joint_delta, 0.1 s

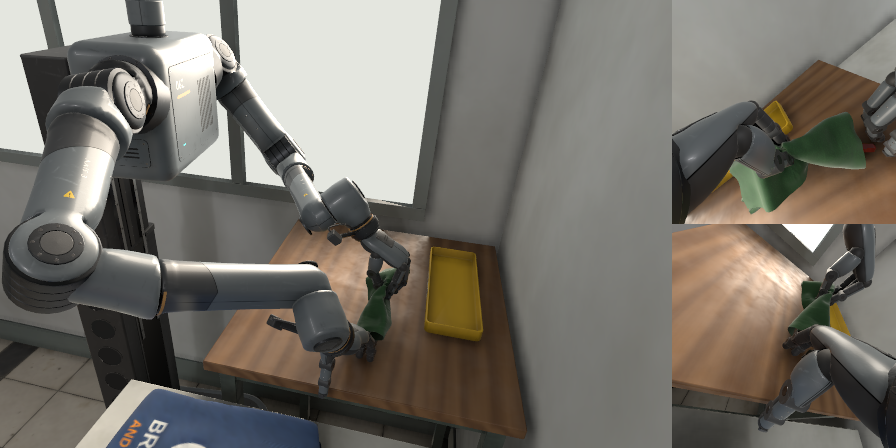R joints 12 67 -39 107 87 -43 -46, 469 -265 16, 0 0 -100, 41 91 0, 96, tips 17 -13 122, 29 106 123, 6 107 125, -18 107 121. L joints 36 11 -62 87 3 -74 64, 551 -96 83, 2 0 -100, -99 16 -2, 0, tips 16 -35 123, 24 -50 125, 6 -49 126, -12 -44 119. Torso joints 810. Base. Camera 495 -880 651, -7 88 -47, 99 10 5

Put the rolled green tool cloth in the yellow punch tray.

R499501500501500501500500t500500500i500501500m500500500r500500500 L495500497497495505503501t505472488i499519491m500510494r500500500 B500500500
